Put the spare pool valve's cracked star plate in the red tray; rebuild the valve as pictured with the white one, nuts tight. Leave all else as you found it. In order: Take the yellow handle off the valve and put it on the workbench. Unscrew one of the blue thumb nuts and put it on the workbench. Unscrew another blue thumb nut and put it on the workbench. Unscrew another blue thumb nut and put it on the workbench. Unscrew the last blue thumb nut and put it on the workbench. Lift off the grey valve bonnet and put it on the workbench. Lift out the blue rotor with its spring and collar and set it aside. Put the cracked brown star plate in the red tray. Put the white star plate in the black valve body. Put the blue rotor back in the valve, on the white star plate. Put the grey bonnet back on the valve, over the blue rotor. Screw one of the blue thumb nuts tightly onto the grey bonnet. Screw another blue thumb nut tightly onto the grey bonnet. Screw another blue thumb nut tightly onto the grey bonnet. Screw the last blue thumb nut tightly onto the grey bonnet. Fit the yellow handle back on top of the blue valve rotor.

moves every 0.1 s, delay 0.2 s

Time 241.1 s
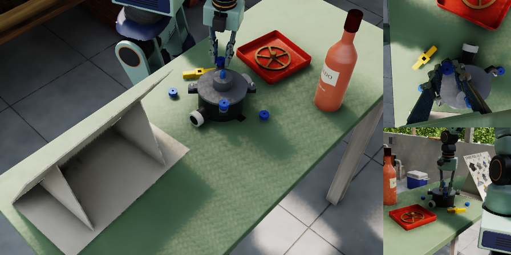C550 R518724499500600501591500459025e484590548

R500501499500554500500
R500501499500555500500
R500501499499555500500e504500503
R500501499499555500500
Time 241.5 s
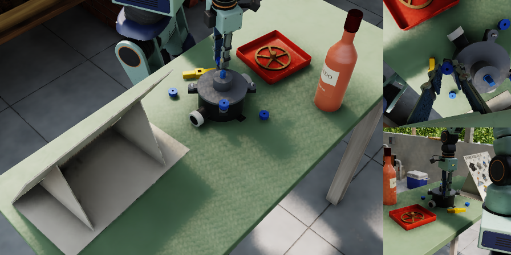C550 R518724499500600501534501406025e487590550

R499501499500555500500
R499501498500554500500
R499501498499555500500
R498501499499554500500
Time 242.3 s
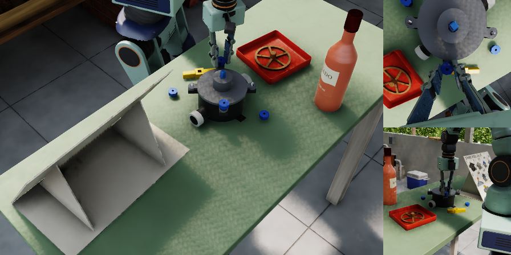C550 R518724499500600501404501471025e493590553

R497501499500554500500
R497501499500554500500
R497501499499556500500
R497501500499554500500
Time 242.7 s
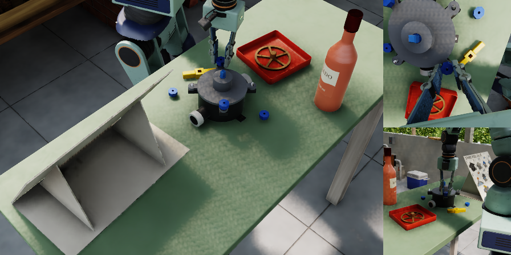C550 R518724499500600501412500548025e496591555

R497501500499555500500
R497501500499556500500
R497501500499555500500e507501504
R497501500499550500511
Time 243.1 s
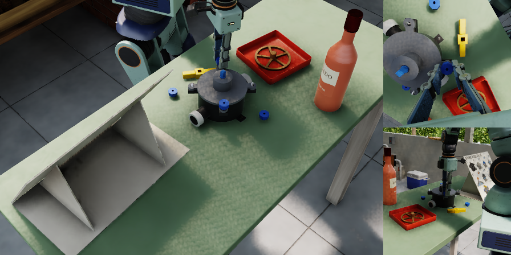C550 R518724499500600501475499597025e500591557

R498500500499528500500
R498500499499502501500
R498499499500474501500
R498499500500454500500
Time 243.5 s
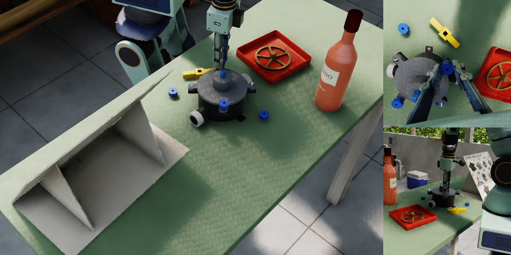C550 R518725499501600501539499592032e503591558

R498499499500445500500
R500499499499443500500
R501500500500443500500
R500500501500444501500
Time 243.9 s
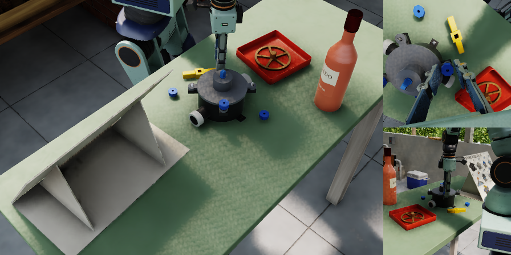C550 R517724499500600501484499599036e500591557

R500500500500443500500
R501500500500444500500
R500500500500444500500
R500500500500444501500
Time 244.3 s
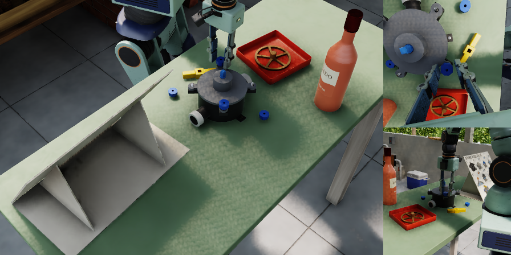C550 R517724499500600500416500554036e496590555

R500500500500444501500
R501500500500443500500
R500500500501445500500
R500500500500444500500
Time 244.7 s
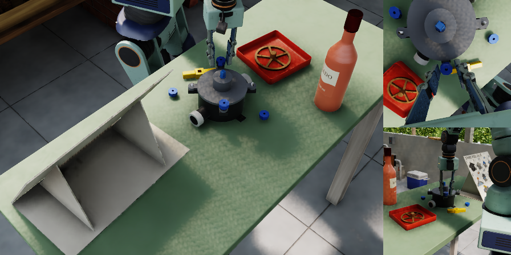C550 R517724499500600500404500473036e493590553

R500500500500443500500
R500500500500445501500
R500500500500444501500
R500500500500444500500
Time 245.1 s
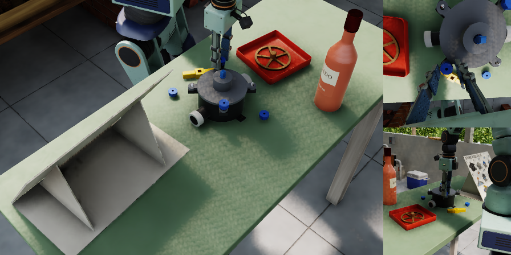C550 R517724499500600500455500411036e490590552

R500500500500444500500
R500500500500445500500
R501500500500444500500
R500500500500444500500
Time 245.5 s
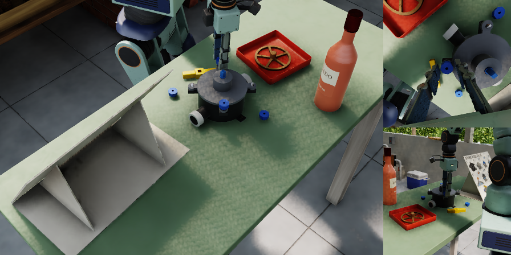C550 R517724499500600500536500407036e487590550

R500500500500445500500
R500500501500444500500
R500500500500443500500
R500500500500447500500
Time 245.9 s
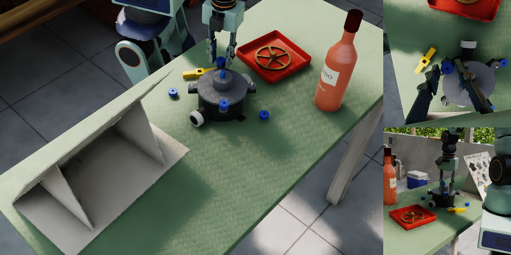C550 R517724499500600500593500464036e484590548

R500500500500468500500e492501496
hold
R500500500500498500500
hold
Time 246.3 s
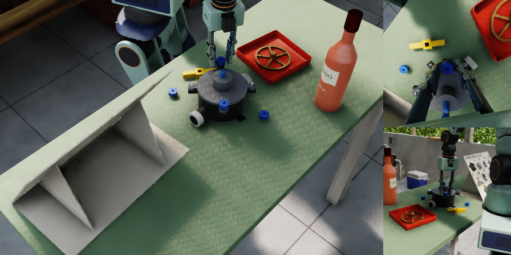C550 R517724499500600501595500533036e480591547

hold
R500500500500504500483
R500500500500511500500
R500500500500528500500
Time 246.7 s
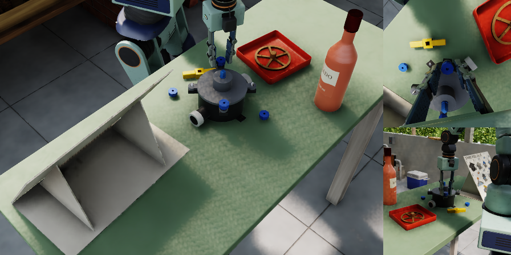C550 R517724499500600501594500534036e480591546

R500501500500546500500
R500501500500555500500
R500500500500556500500
R500500500500555500500
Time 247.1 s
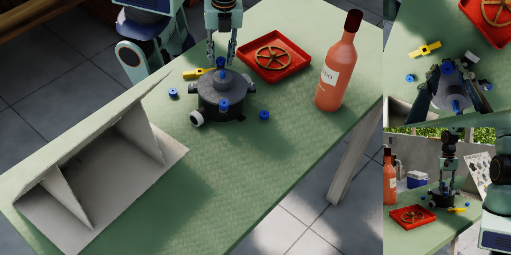C550 R517724499500600501600500495036e482591547

R499500500500555500500
R499500500500555500500
R499500500500556500500
R499500500500557500490
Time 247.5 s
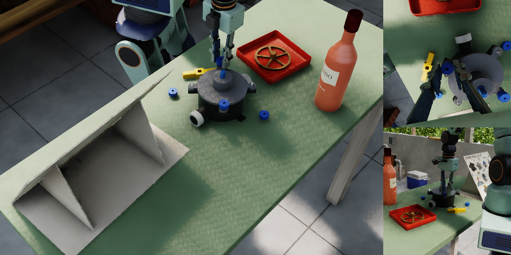C550 R517724499500600500563500423027e486590549

R499500500500556500500
R499500500500557500500
R499500500500556500500
R499500499500556500500
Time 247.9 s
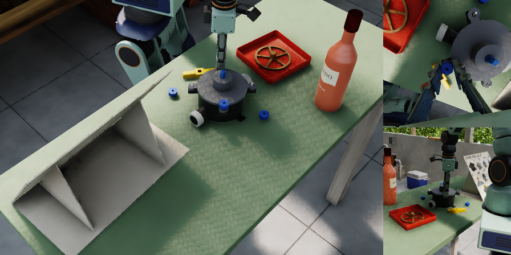C550 R518724499500600500485500401026e489590551

R499500499500556500500
R499500499500556500500
R499500499500555500500e504500502
R499500499499557500500
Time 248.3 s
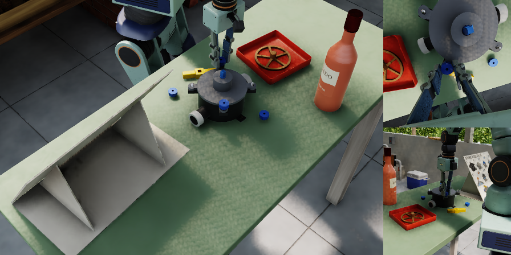C550 R518725499500600501416500445026e493590553

R498500499499557500500
R498500499499556500500
R498500499499556500500
R498500499499555500500
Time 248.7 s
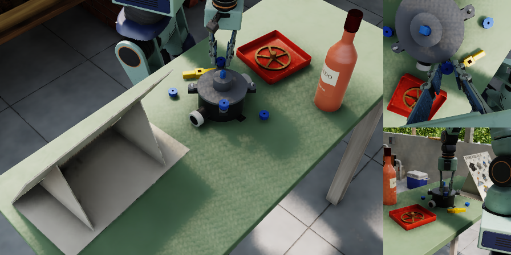C550 R518725499500600501403500525026e495590554

R498500499499555500500
R498500499499557500500
R498500499499557500500
R497500499499556500500
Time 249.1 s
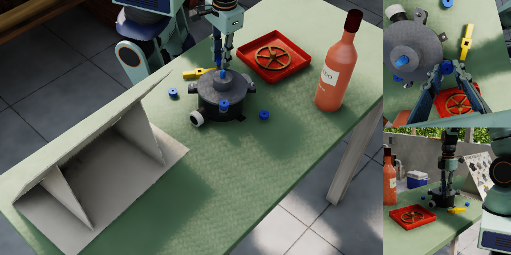C550 R518725499500600501453499588026e499591556

R497500499499551500510
R497500499499530500500
R497500500499502501500
R498499500499474501500
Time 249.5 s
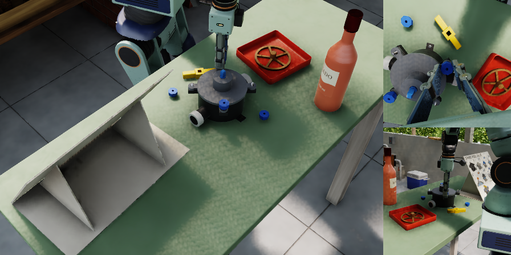C550 R518725499501600501532499595026e504592558

R500499500499454500500
R500500500500445500500
R500501500500444501500
R501500500500443501500
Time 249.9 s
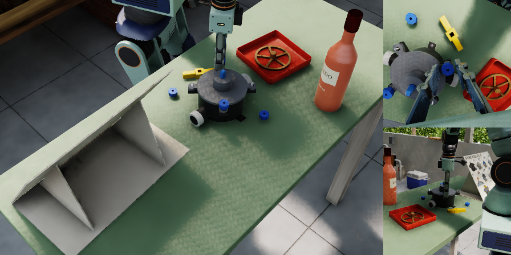C550 R517724499500600500504500600036e502591557

R501500500501443500500
R500500500501444500500
R500500500500444500500
R501500501500443500500
